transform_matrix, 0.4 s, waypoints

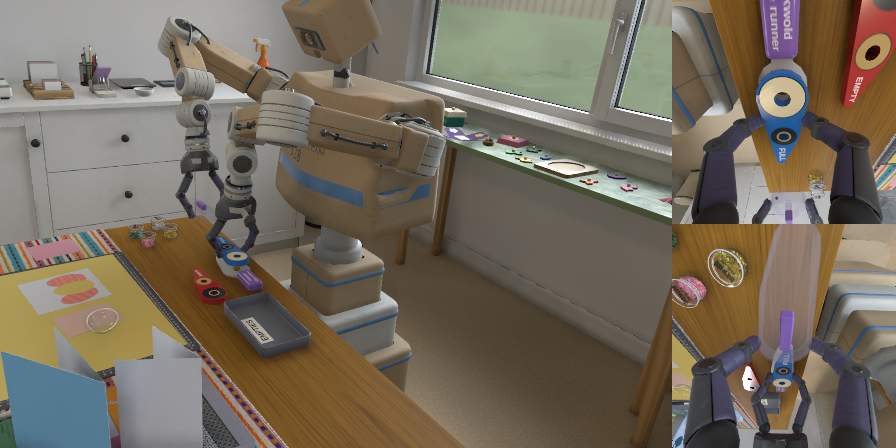R 302 -161 82, 0 28 -96, -100 1 0, 55, tips 0 -35 146, 0 36 146. L 302 -6 42, 0 -17 -98, 100 -1 0, 41, tips 0 28 146, 0 -29 146. Base. Camera 825 1103 620, -55 -75 -38, -82 56 8
right matrix: -0.009 -1.000 0.001 0.302 -0.961 0.009 0.276 -0.161 -0.276 0.001 -0.961 0.082; gripper: 0.055; thumb: 0.000 -0.035 0.146; index: 0.000 0.036 0.146
left matrix: 0.011 1.000 0.000 0.302 0.985 -0.011 -0.174 -0.006 -0.174 0.002 -0.985 0.042; gripper: 0.041; thumb: 0.000 0.028 0.146; index: 0.000 -0.029 0.146
base: 0.000 0.000 0.000

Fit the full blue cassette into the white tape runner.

right matrix: -0.009 -1.000 0.001 0.302 -0.962 0.009 0.274 -0.161 -0.274 0.001 -0.962 0.082; gripper: 0.040; thumb: 0.000 -0.001 0.134; index: 0.000 -0.012 0.126
left matrix: 0.010 1.000 -0.009 0.301 0.983 -0.011 -0.181 -0.005 -0.181 -0.007 -0.983 0.032; gripper: 0.026; thumb: 0.000 0.010 0.141; index: 0.000 -0.002 0.138
